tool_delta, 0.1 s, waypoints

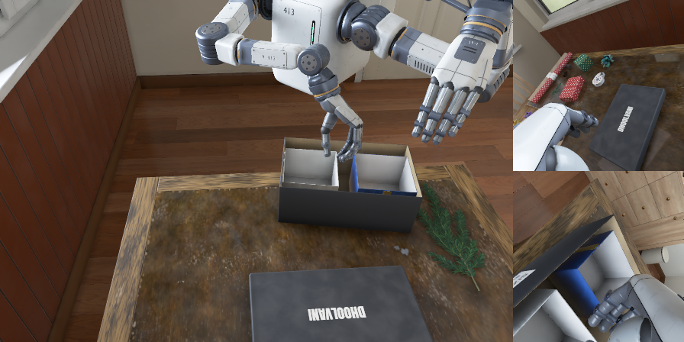R 183 591 755, -21 89 -40, 98 21 -6, 16, tips 15 31 124, 20 61 125, 4 63 125, -12 63 122, -27 65 109. L 302 387 598, -7 100 2, 56 2 83, 96, tips 15 12 123, 21 -106 124, 4 -106 125, -13 -107 122, -28 -104 102. Camera 732, 0 65 76, 100 0 0

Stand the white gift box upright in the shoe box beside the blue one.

R489455470512509514500t501500500i501501500m500500500r500500500l499500500 L489483521504510481500
